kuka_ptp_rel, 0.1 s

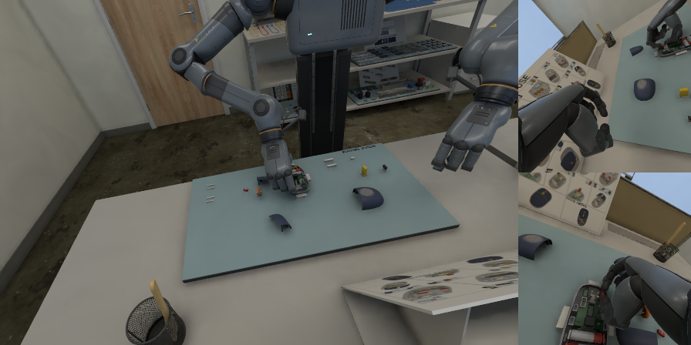R joints 15 65 -56 122 9 -51 87, 487 -172 781, 2 22 -97, 100 -9 0, 1, tips 17 33 108, 25 57 109, 6 44 68, -13 42 61. L joints 65 76 -84 117 67 -32 20, 560 159 876, 0 0 -100, -70 71 0, 4, tips 18 -32 108, 25 -61 109, 6 -43 74, -13 -40 67. Torso joints 639. Base. Camera 992 -180 1259, -77 -11 -63, -3 99 -14

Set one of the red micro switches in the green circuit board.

R: PTP_REL {A1 -0.37, A2 -0.17, A3 0.14, A4 -0.23, A5 -0.46, A6 0.26, A7 0.40}
R: GRIP(0.3)
L: GRIP(4.3)
